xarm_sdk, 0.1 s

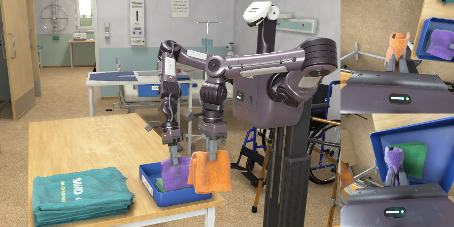R 449 19 957, 0 40 -91, -1 -91 -40, 10. L 427 280 1077, 0 0 -100, 0 -100 0, 9. Base. Camera 946 1279 1530, -34 -90 -27, -94 35 0
right.set_servo_cartesian([449.5, 18.6, 956.8, -156.1, -0.1, -0.4])
right.set_gripper_position(80)
left.set_servo_cartesian([427.0, 280.1, 1077.0, -180.0, -0.2, 0.1])
left.set_gripper_position(71)
base.move(0.0, 0.0, 0.0)

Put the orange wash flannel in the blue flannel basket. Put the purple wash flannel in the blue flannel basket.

right.set_servo_cartesian([449.4, 2.8, 946.9, -153.0, 0.0, -0.5])
right.set_gripper_position(40)
left.set_servo_cartesian([427.2, 280.0, 1077.0, -179.9, -0.2, -0.1])
left.set_gripper_position(38)
base.move(0.0, -0.2, 0.0)
